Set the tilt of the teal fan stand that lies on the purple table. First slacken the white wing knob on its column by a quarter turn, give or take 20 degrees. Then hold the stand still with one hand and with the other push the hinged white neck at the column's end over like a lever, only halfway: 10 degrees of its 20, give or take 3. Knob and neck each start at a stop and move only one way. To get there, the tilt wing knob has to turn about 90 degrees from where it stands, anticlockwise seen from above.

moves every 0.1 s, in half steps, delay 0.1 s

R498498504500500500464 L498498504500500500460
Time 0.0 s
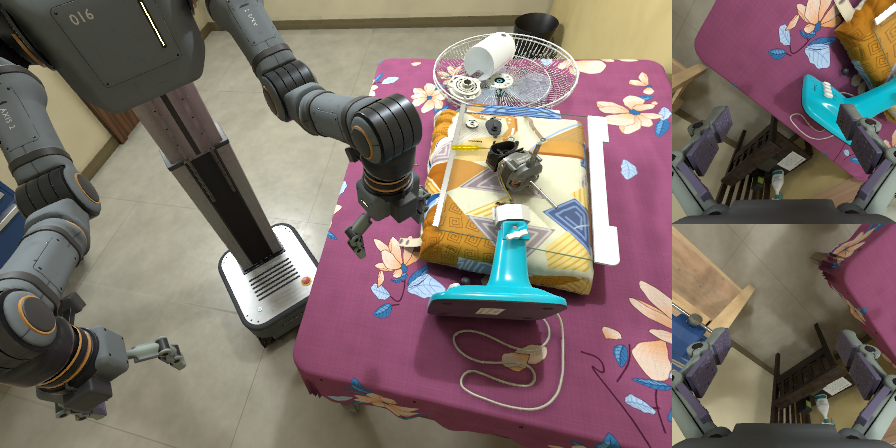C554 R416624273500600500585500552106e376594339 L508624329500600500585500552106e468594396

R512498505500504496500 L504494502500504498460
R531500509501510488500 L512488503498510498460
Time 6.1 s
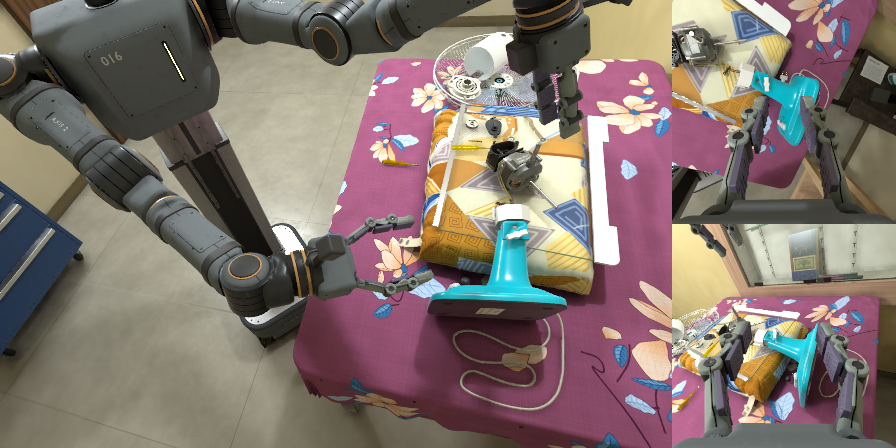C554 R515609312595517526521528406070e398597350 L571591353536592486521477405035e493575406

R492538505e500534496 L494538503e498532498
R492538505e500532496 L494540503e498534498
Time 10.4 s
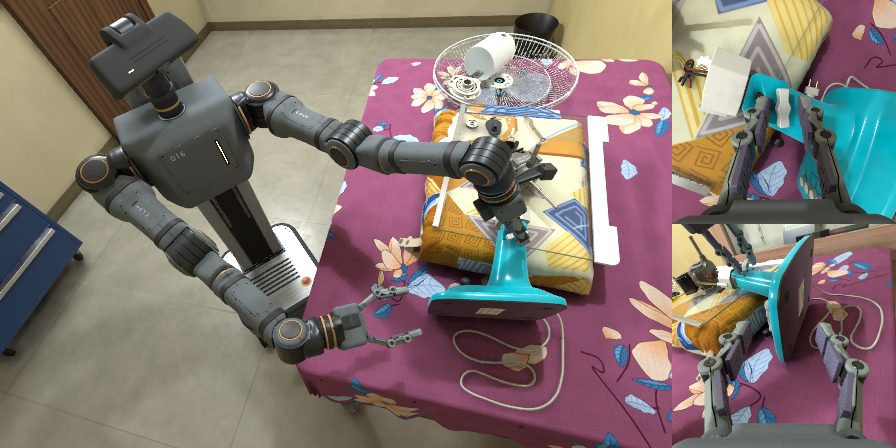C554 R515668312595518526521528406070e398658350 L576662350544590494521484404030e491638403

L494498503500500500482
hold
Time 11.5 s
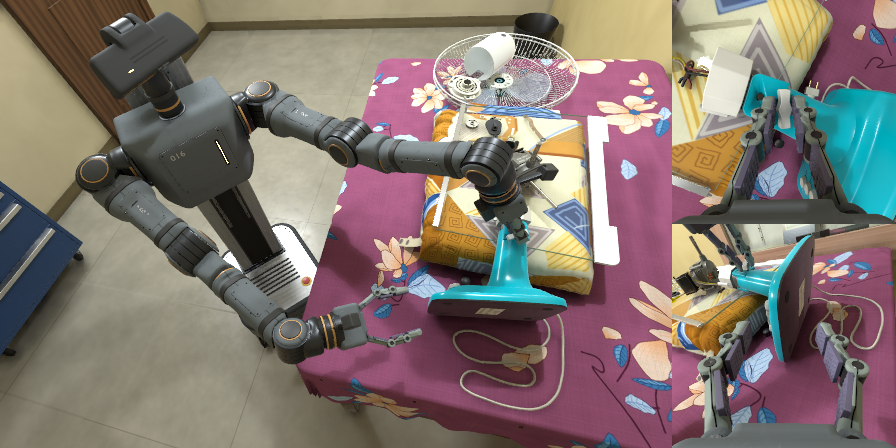C554 R515668312595518526521528406070e398658350 L576662350544590495521484404017e491636403

hold
L494498503
hold
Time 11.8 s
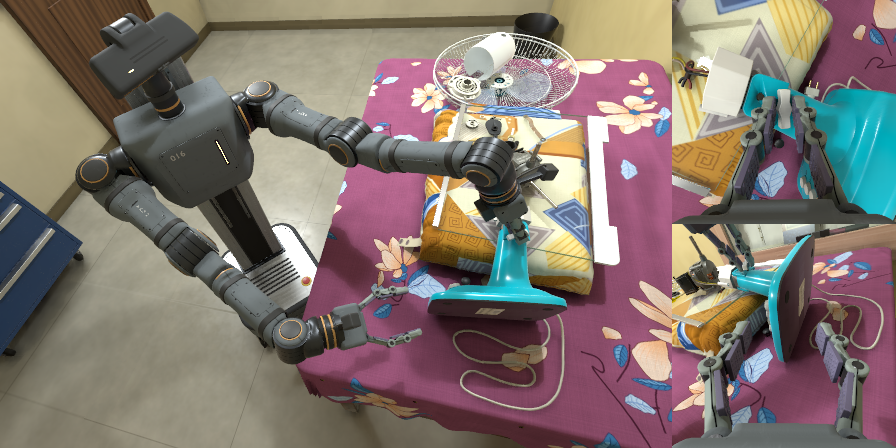C554 R515668312595518526521528406070e398658350 L576662350544590495521484404017e491636403

hold
hold
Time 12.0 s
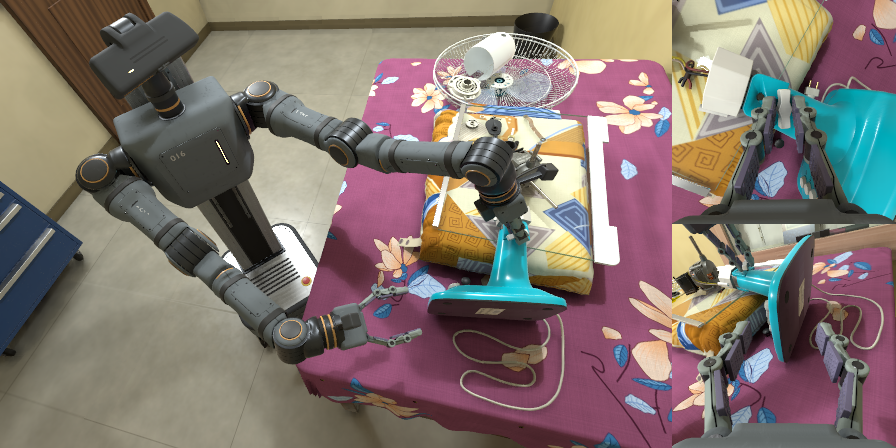C554 R515668312595518526521528406070e398658350 L576662350544590495521484404017e491636403

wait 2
L494496501484468501500
L494496501468436503500
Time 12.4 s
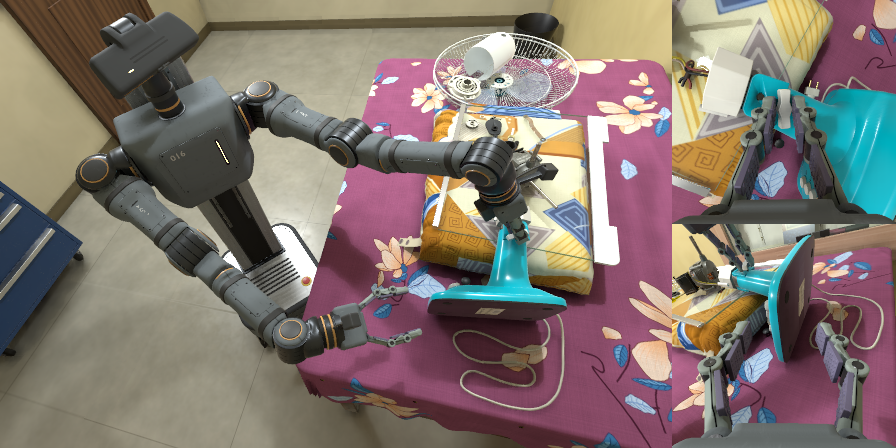C554 R515668312595518526521528406070e398658350 L576662350544590495522484404017e491637403

L494496501451402506500
L494496501441388507500
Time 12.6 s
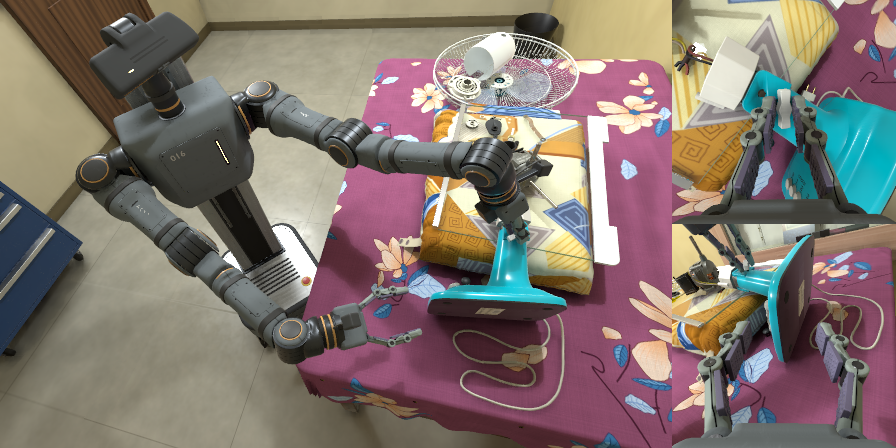C554 R515668312595518526521528406070e398658350 L576662351544590495535478409017e491637403

L494496501439380507500
L494496501439378507500
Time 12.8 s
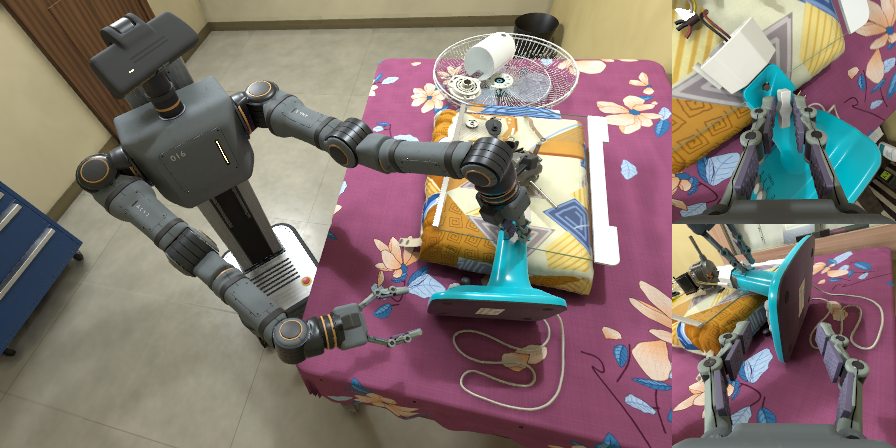C554 R515668312595518526521528406070e398658350 L576662350544590495567464435018e491636403

L496496504443384507500
L496496504447396505500
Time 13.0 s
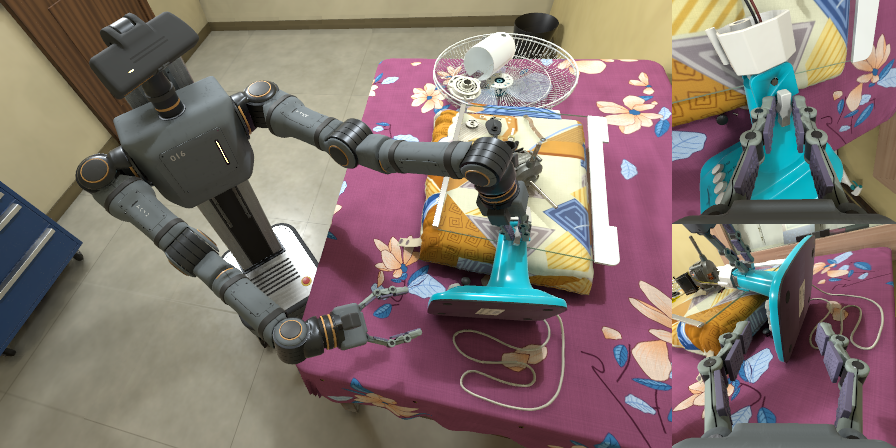C554 R515668312595518526521528406070e398658350 L576662350544590494585457470018e491637403

L496496504464428503500
hold
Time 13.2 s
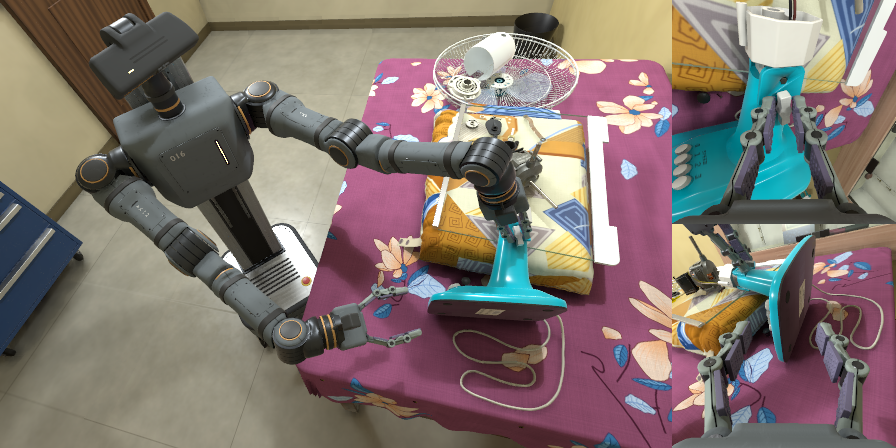C554 R515669312595518526521528406070e398658350 L576662350544590494590456502017e491637403

hold
hold
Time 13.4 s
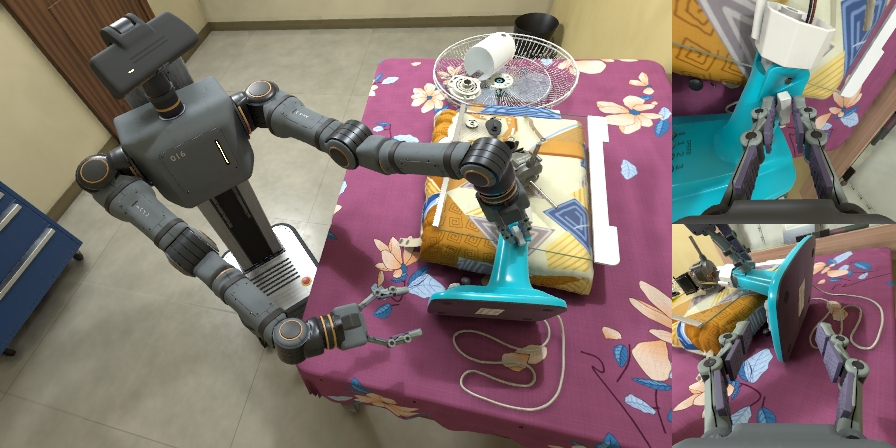C554 R515669312595518526521528406070e398658350 L576662350544590494589457513017e491638403

hold
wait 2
L494496503486472501500
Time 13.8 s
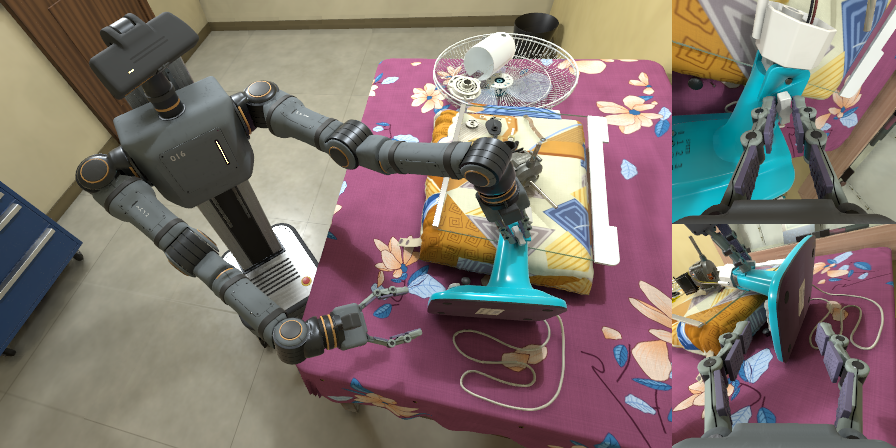C554 R515669312595518526521528406070e398658350 L576662350544590494589457513017e491638403

L494496503472444504500
L494496503457414506500
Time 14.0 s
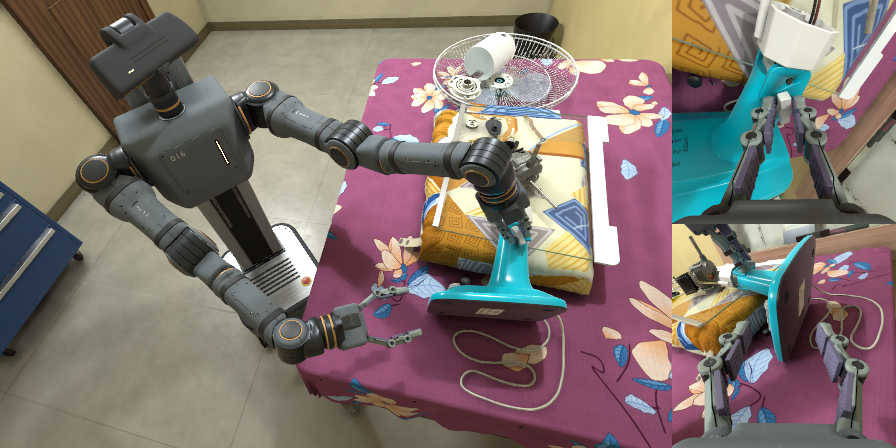C554 R515669312595518526521528406070e398658350 L576662350544589494588458521017e491638403

L494496503451402506500
L496494504447394505504
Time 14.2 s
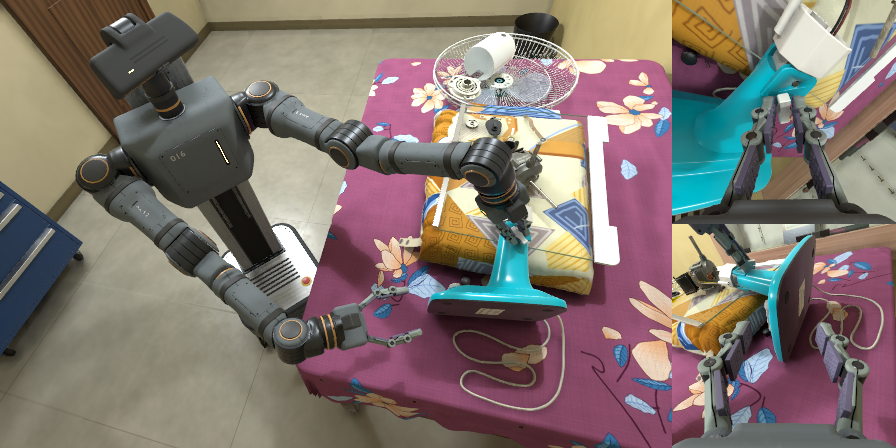C554 R515669312595518526521528406070e398658350 L576662350544590494583462540017e491638403

L496494504445392505500
L495494506445390505504
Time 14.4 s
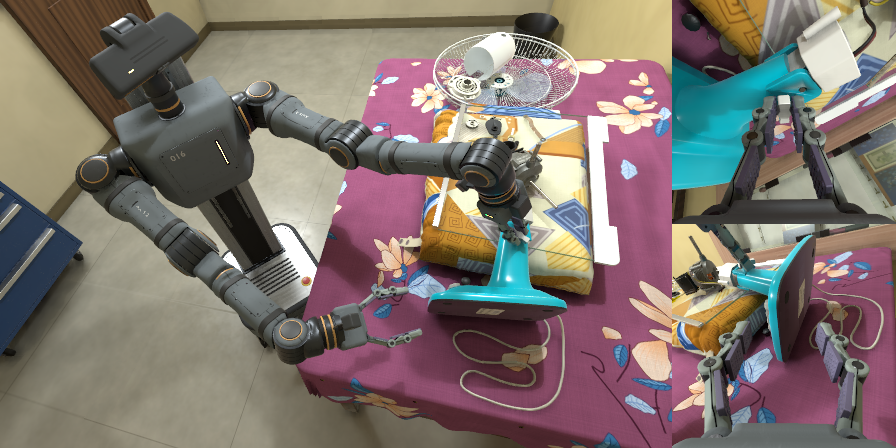C554 R515669312595518526521528406070e398658350 L576662350544590494562474574015e491638403

L495494506447392505500
L494494503449398508500
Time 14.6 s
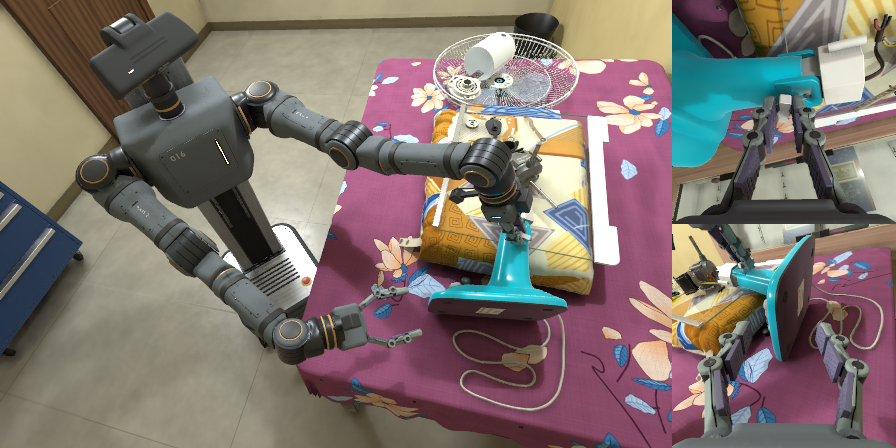C554 R515669312595518526521528406070e398658350 L576662350545589495536488593016e491638404

L492494501453410506500
L492494501468440503504
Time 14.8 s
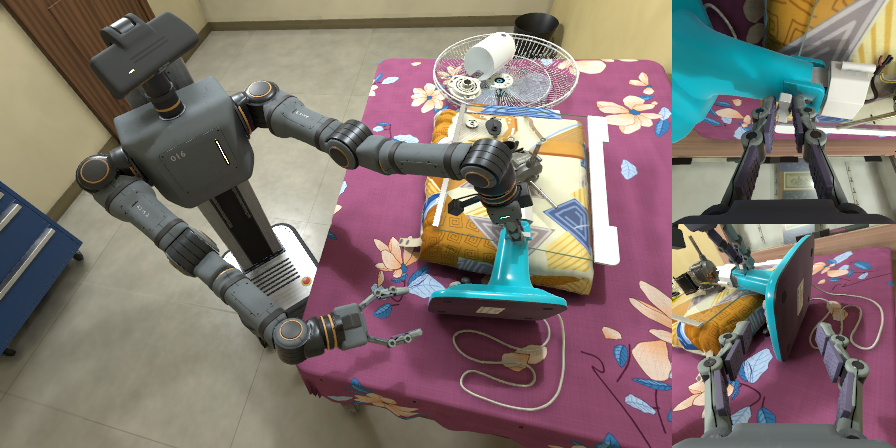C554 R515669312595518526521528406070e398658350 L576662350544589495514498599016e491637403

L494496503482468500500
hold
